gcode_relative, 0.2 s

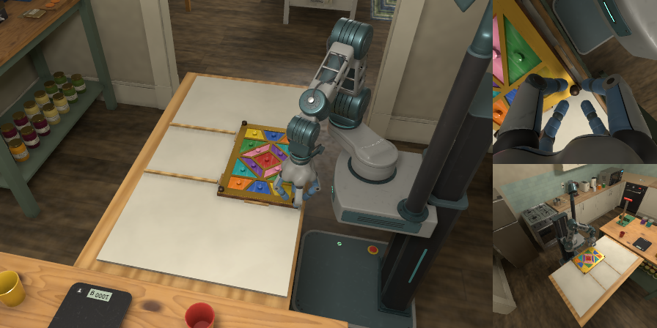R 287 173 911, 0 0 -100, -21 98 0, 40, tips 0 -30 158, 29 0 158, 0 29 157, -29 0 157. Base. Camera 242 1056 1894, 16 -70 -70, -98 -22 0

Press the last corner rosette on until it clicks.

G91 G1 X0.3 Y-0.8 Z22.2 A0.0 B0.0 C0.0 S83.8
M100 (thumb) 0.0 -11.9 0.0
M100 (index) 12.1 0.0 0.1
M100 (middle) 0.0 12.0 0.0
M100 (ring) -12.0 0.0 0.0
